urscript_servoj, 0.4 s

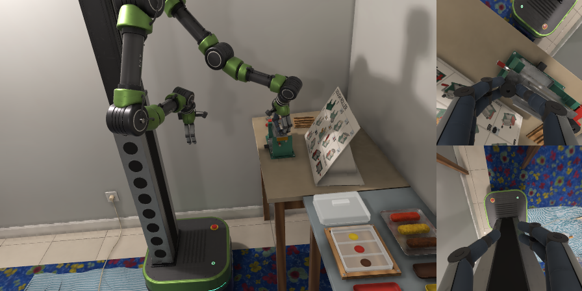R joints -67 -37 122 18 -51 151, 145 -16 962, -1 -4 -100, 0 -100 4, 28, tips 0 -23 146, 12 22 147, -12 22 147. L joints -29 35 41 -21 -109 -33, 553 17 939, 0 -1 -100, -49 87 -1, 17, tips 0 18 145, 12 -16 146, -12 -17 146. Torso joints 830. Base. Camera 362 -1308 1659, -7 86 -50, 99 1 -12
servoj([-1.1760, -0.6387, 2.1321, 0.3102, -0.8856, 2.6273]) # right
rq_move(197) # right
set_thumb([0.000, -0.023, 0.146]) # right
set_index([0.012, 0.022, 0.147]) # right
set_middle([-0.012, 0.022, 0.147]) # right
servoj([-0.4979, 0.6056, 0.7142, -0.3682, -1.9061, -0.5784]) # left
rq_move(220) # left
set_thumb([0.000, 0.018, 0.145]) # left
set_index([0.012, -0.016, 0.146]) # left
set_middle([-0.012, -0.017, 0.146]) # left
set_torso([0.830])
set_base([0.000, 0.000, 0.0000])

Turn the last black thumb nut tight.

servoj([-1.1718, -0.6392, 2.1321, 0.3136, -0.8863, 2.6222]) # right
servoj([-0.5627, 0.3782, 1.0840, -0.7041, -1.5203, -1.4504]) # left
rq_move(250) # left
set_thumb([0.000, 0.004, 0.140]) # left
set_index([0.012, -0.007, 0.143]) # left
set_middle([-0.012, -0.008, 0.143]) # left
set_base([0.000, 0.000, -0.0003])
